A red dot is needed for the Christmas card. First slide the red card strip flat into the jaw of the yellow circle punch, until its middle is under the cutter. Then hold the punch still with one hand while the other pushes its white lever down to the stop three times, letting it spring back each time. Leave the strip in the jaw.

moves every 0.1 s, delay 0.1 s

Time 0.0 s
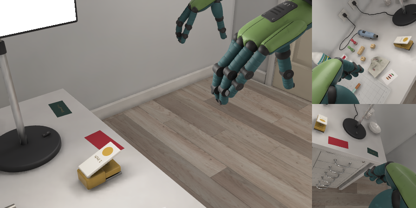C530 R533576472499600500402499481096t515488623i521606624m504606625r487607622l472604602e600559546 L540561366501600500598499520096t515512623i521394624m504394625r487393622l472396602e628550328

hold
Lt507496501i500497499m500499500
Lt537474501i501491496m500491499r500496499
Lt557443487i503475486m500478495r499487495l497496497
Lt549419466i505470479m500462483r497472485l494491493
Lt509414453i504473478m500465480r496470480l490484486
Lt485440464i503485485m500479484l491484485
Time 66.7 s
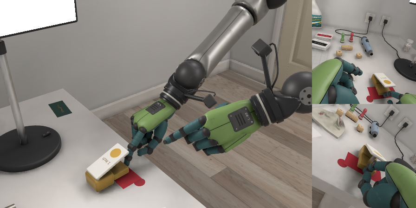C530 R494629411482597484419476446000t533578595i528609621m505540564r490538559l478538555e579550482 L518598387442564551571508570067t515509624i515398625m506456574r490460566l478461559e645588361

hold
hold
R506499505
R513497510
R516490518
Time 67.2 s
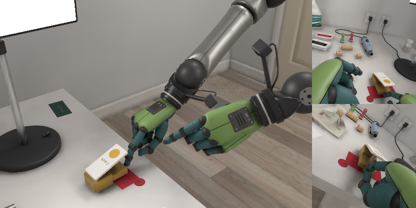C530 R496629412482597484419476446000t533578595i528609621m505540564r490538559l478538555e579549483 L518598387442564551571508570067t515509624i515398625m506456574r490460566l478461559e645588361

R519481524
R519473531
R518469534
R515470532
R512476526
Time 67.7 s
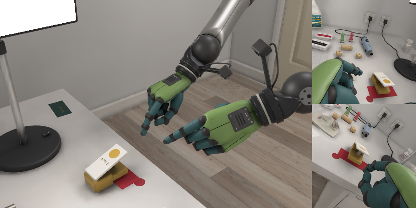C530 R505616427481597484419475447000t533578595i528610621m505540564r490538559l478538555e577546513 L518598387442564551571508570067t515509624i515398625m506456574r490460566l478461559e645588361

R508484517
R504493508
hold
hold
hold
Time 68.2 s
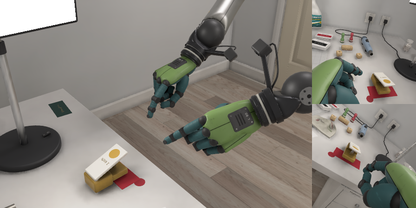C530 R508610433482597484419476447000t533578595i528610621m505540564r490538559l478538555e578542524 L518598387442564551571508570067t515509624i515398625m506456574r490460566l478461559e645588361

hold
hold
hold
hold
hold
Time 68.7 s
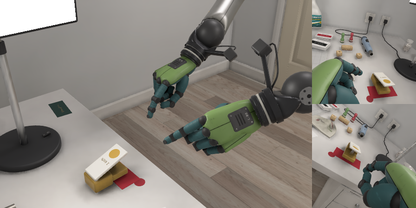C530 R508610433482597484419476447000t533578595i528610621m505540564r490538559l478538555e578542524 L518598387442564551571508570067t515509624i515398625m506456574r490460566l478461559e645588361

hold
hold
hold
hold
hold
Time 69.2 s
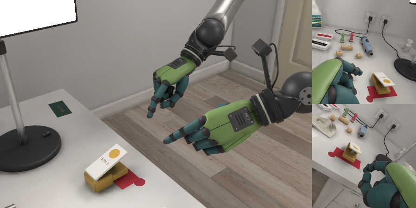C530 R508610433482597484419476447000t533578595i528610621m505540564r490538559l478538555e578542524 L518598387442564551571508570067t515509624i515398625m506456574r490460566l478461559e645588361

done
